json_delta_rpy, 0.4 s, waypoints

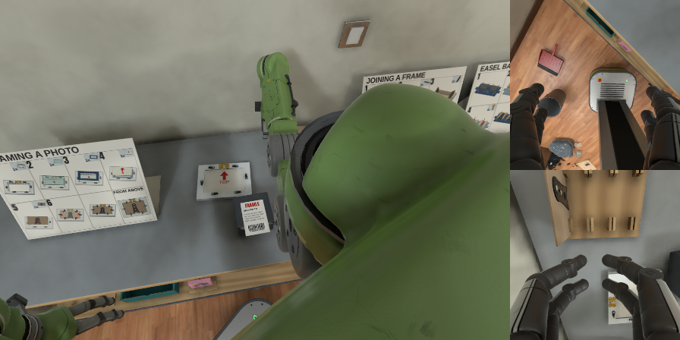R 466 -567 140, -3 3 -100, -71 71 5, 18, tips 18 -17 147, 18 17 146, -18 17 146, -18 -17 146. L 346 176 206, 0 0 -100, 0 -100 0, 126, tips 18 74 147, 18 -74 147, -18 -74 147, -18 74 147. Base. Head -48 55. Camera 81 -55 804, 38 -43 -82, -75 -67 0

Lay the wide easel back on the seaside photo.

{"right": {"position": {"x": -40.2, "y": -113.6, "z": -1.1}, "rotation": {"roll": -1.9, "pitch": -1.5, "yaw": 0.2}, "grip": 0.16, "thumb": {"thumb_x": 0.0, "thumb_y": -0.7, "thumb_z": 0.2}, "index": {"index_x": 0.0, "index_y": 1.1, "index_z": 0.3}, "middle": {"middle_x": 0.0, "middle_y": 1.3, "middle_z": 0.3}, "ring": {"ring_x": 0.0, "ring_y": -1.1, "ring_z": 0.3}}, "left": {"position": {"x": 0.0, "y": -0.2, "z": 0.0}}, "base": {"forward": -0.1, "left": -0.1, "turn_left": 0.0}, "head": {"pan": 0.2, "tilt": 0.0}}
